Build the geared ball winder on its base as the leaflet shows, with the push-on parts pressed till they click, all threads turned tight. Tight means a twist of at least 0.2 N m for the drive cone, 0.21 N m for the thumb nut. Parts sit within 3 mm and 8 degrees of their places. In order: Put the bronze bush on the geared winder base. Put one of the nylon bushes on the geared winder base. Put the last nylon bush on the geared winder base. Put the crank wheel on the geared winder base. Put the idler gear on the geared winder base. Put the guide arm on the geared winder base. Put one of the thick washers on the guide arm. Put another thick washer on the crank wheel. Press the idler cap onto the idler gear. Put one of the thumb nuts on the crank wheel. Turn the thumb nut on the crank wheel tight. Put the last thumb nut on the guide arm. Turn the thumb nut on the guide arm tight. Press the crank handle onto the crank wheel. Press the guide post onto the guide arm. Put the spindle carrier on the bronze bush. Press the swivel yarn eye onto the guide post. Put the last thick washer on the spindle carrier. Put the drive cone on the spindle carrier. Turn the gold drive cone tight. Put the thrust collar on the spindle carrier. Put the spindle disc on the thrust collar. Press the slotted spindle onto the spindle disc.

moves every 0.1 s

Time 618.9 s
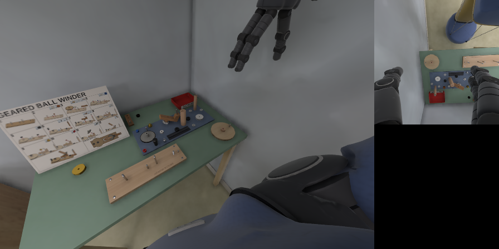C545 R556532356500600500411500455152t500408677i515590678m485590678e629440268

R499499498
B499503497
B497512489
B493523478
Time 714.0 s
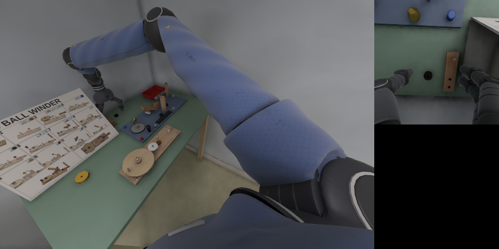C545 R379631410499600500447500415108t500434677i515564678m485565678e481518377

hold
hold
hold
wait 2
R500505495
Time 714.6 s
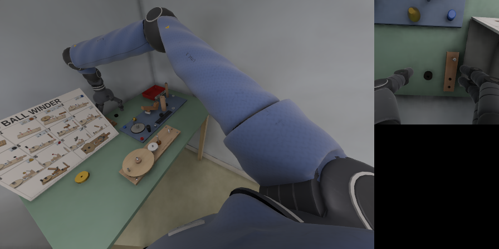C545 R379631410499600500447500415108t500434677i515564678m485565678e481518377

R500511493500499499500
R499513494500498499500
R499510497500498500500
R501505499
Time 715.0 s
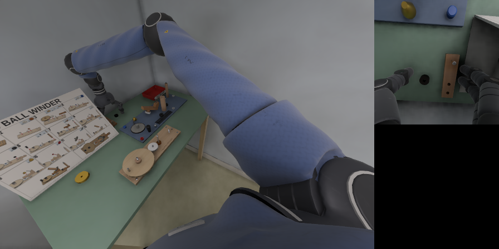C545 R379637409500600500449500414108t500434677i515564678m485565678e480521377

R502500501
R502498502501499500500
R501498503501498500500
R501499504500496500500
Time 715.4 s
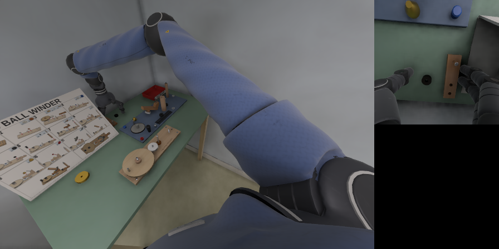C545 R379637410500600500451500413108t500434677i515564678m485565678e481521378

R502499505500495500500
R503499507500495500500
R503498508500495500500
R502498507500495500500e495500497
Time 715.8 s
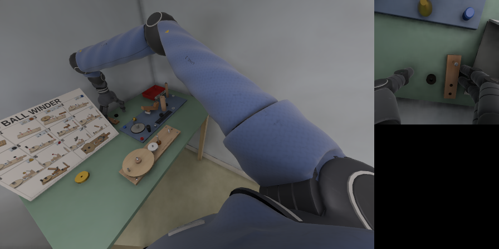C545 R380637413500600500458500409108t500434677i515564678m485565678e481521378

R502499506501495500500
R502499505501496500500
R502499504500497500500
R501499502500498500500
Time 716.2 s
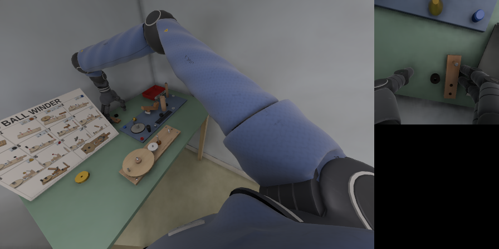C545 R381637416500600500463500407108t500434677i515564678m485565678e481520377

hold
R500496498
R499493497
R499491496
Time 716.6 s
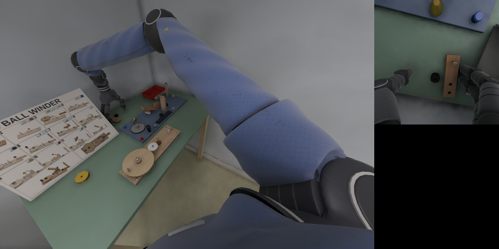C545 R381635416500600500464500407108t500434677i515564678m485565678e481519377

R499490496
R499493497
hold
hold
R500498499
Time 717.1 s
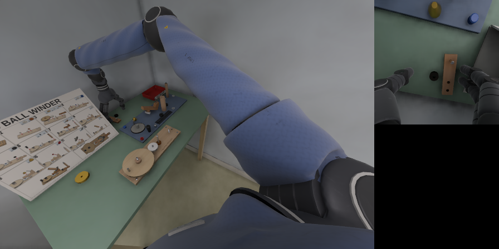C545 R381633415500600500464500407108t500434677i515564678m485565678e481518377

hold
hold
hold
R500498498
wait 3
R497499499t500509500i500491500m500491500
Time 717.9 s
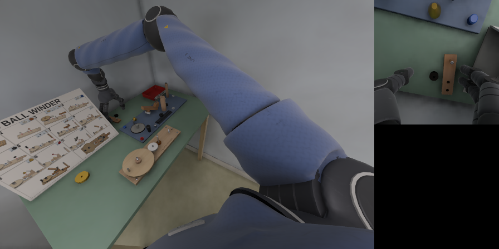C545 R381633415500600500464500407108t500434677i515564678m485565678e481517377

R494499498t500513500i500487500m500488500
R492499497i500487500m500488500
R492499498500500500500i500488499m500488500
R492499498t500503500i500488492m500488494
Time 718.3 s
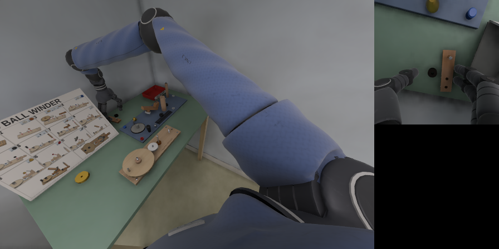C545 R378633415500600500464500407081t500446677i515549677m485550678e478518375

R492500497t500503500i500488488m500488490
R492500497499500500500t500507497i500487484m500487483
R493499498t500512490i500489489m500488487
R493499498t500512487i500496494m500491492
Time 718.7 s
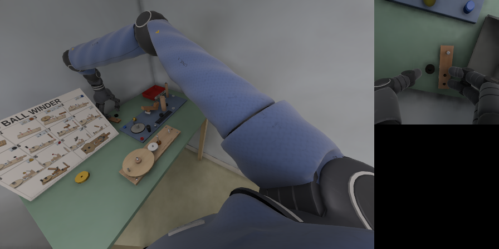C545 R375633414500600499464499407054t500456671i515533661m485533661e475520373

R492499497t500513485i500497498m500497497
R492500497t500510490i500497499m500497499
R493500498t500506498i500499500m500499500
R493499498t500496507i500497500m500497500
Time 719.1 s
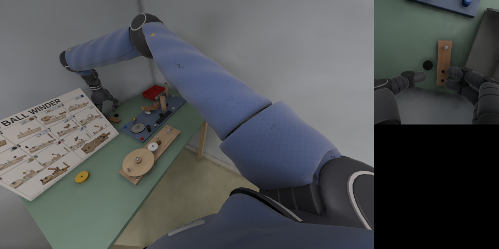C545 R372634414500600499464499407040t500468660i515531660m485530660e471521372

R492499497t500495503i500499500m500499500
R492500496500500501500t500500497
R493501496t500504494
R494502496
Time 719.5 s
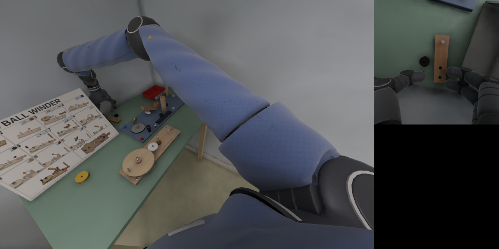C545 R368634413499600498464498407040t500467659i515530660m485529660e469523370

R495502496t500503499
R496503495500500500500
R497503495
R498502496
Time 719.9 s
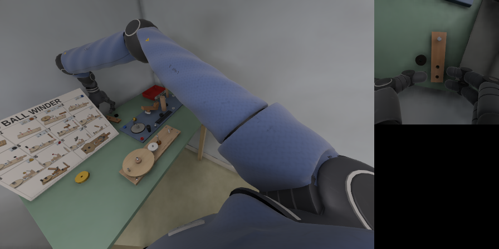C545 R367636412499600498464498407038t500469659i515530660m485529660e467524369

hold
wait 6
R501500498
hold
hold
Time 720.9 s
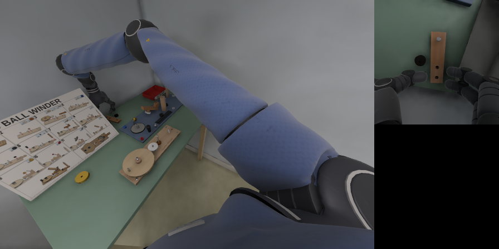C545 R367637411499600498464498407038t500469659i515530660m485529660e467524369

hold
R499506498500499500500
R499512497499498500500
R499514497500498500500
R500510498500498500500
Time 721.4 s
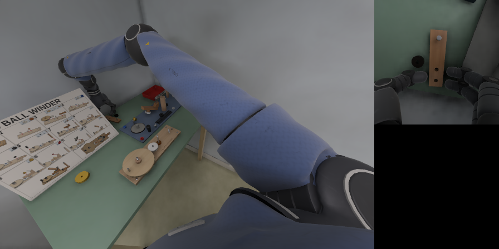C545 R366640411499600497465497406038t500469659i515530660m485529660e466527370

R501505498
hold
R500499498
hold
Rt500504500i500496500m500496500
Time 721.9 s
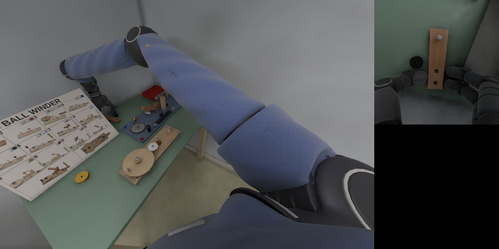C545 R366642411499600497467497406038t500469659i515530660m485529660e466528370

Rt500511500i500489500m500489500
Rt500502499i500498500m500498500
Rt500504498i500497499m500497499
Rt500506496i500496497m500496497
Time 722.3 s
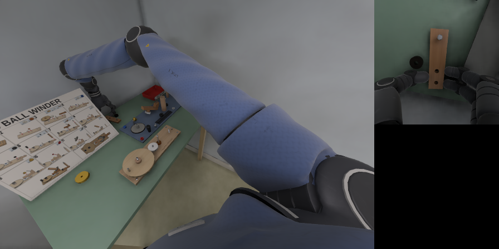C545 R366642411499600497467497406030t500473658i515525660m485525660e466528370

Ri500495497m500494497
Rt500508497i500493497m500493497
Rm500493498
Rm500493498
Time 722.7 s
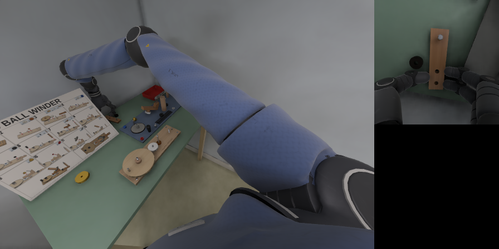C545 R366643411499600497467497406027t500475658i515524659m485524659e466528370

Ri500493498
Rt500508497
R501498499
R502493502
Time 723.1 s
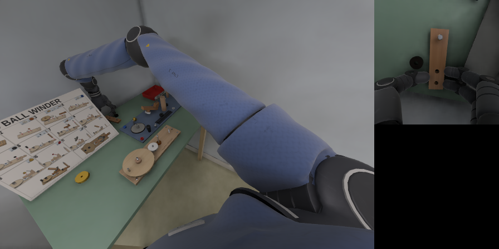C545 R367642411499600497467497406027t500475658i515524660m485524659e466528370

R503486505
R505478508
R508472511e501487497
R510465514e499483495
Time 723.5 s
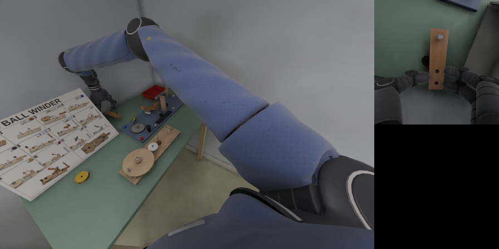C545 R369635414499600497466497406027t500475658i515524660m485524659e468523370

R511460517500499500500
R511452517500494500500
R515449513500488499500
R528462500500484499500
